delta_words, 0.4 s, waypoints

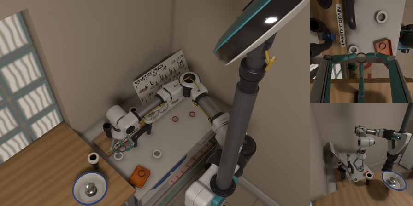R -168 1374 823, 0 100 1, 26 1 -97, 34, tips 0 -24 198, 21 12 198, -19 11 198. Base. Camera 1522, 0 77 64, 100 0 0

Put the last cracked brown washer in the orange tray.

R right 63 down 60 near 91 cw 11 close 15t500506498i490494497m508496498 B500500500
